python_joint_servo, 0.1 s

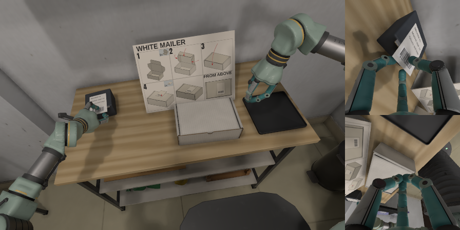R joints 106 38 -92 85 -98 108 16, 529 -166 168, -8 29 -95, -100 2 9, 0, tips 0 -7 147, 7 4 147, -7 4 147. L joints 73 68 -75 94 -129 45 24, 653 433 73, 79 -11 -60, 61 8 79, 30, tips 0 23 146, 20 -12 146, -19 -12 147. Torso joints 294. Base. Camera 118 131 695, 60 -2 -80, -14 -99 -8
right.servo_j([1.843, 0.660, -1.612, 1.480, -1.715, 1.882, 0.279])
right.gripper.move(0.000)
right.move_thumb(0.000, -0.007, 0.147)
right.move_index(0.007, 0.004, 0.147)
right.move_middle(-0.007, 0.004, 0.147)
left.servo_j([1.268, 1.195, -1.315, 1.632, -2.256, 0.789, 0.424])
left.gripper.move(0.030)
left.move_thumb(0.000, 0.023, 0.146)
left.move_index(0.020, -0.012, 0.146)
left.move_middle(-0.019, -0.012, 0.147)
torso.move(0.294)
base.move(0.000, 0.000, 0.000)

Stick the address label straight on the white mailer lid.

right.move_thumb(0.000, -0.002, 0.144)
right.move_index(0.001, 0.000, 0.144)
right.move_middle(-0.001, 0.001, 0.144)
left.servo_j([1.265, 1.195, -1.313, 1.632, -2.257, 0.785, 0.429])
left.gripper.move(0.028)
left.move_thumb(0.000, 0.021, 0.146)
left.move_index(0.018, -0.010, 0.147)
left.move_middle(-0.018, -0.010, 0.147)
